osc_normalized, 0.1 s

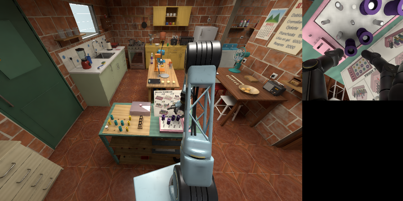R 602 -269 996, 6 3 -100, 88 47 7, 42, tips 0 -34 175, 30 119 162, 0 32 178, -30 119 162. Base. Head -15 41. Camera 21 180 1765, 73 -20 -65, -27 -96 0

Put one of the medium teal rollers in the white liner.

[0.034, 0.093, 0.039, 0.000, 0.000, 0.000, 0.44, 0.000, -0.007, 0.001, 0.000, 0.000, 0.000, 0.000, 0.000, 0.000, 0.000, 0.008, -0.009, 0.000, 0.000, 0.000, 0.000, 0.000]
